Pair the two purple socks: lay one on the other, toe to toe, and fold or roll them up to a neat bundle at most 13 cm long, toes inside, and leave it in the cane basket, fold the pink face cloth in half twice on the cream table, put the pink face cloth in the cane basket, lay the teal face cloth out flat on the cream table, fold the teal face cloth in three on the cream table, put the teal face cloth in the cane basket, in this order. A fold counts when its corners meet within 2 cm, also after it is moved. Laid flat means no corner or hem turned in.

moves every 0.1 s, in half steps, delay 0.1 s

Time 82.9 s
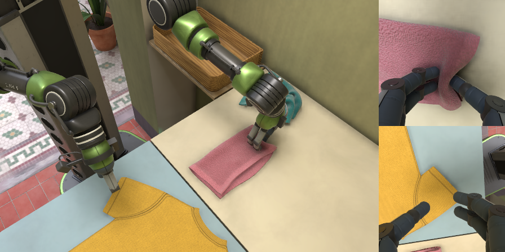C552 R451665340500600500446500584033t500474645i512524647m488524646e363612392 L551688384489599490575515565013t500519645i512489646m488487647e486611439

Lt500495500i500505500m500505500
Lt500494500i500505500m500505500
Lt500496500i500506500m500506500
Lt500499499i500501499m500506499
Lm500504499
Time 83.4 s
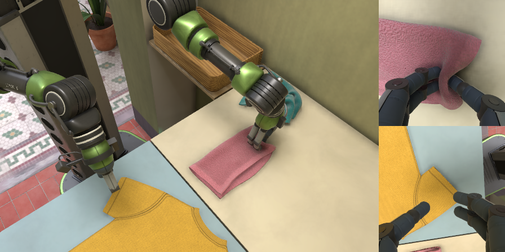C552 R451665340500600500446500584033t500474645i512524647m488524646e363612392 L551688384489599490575515565008t500516647i512491648m488491648e486611439

Lt500491497i500506497m500506497
Lt500486495i500510496m500509496
L496502500t500483494i500513496m500512495
L490490497504498497500
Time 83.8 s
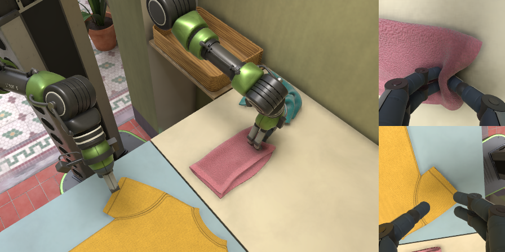C552 R451665340500600500446500584033t500474645i512524647m488524646e363612392 L551688384488599489575516565005t500514646i512492647m488492647e486611439

L481472489507496495500
L473450478509494491500i500512495
L466438470512492488500
L458436464514492485500
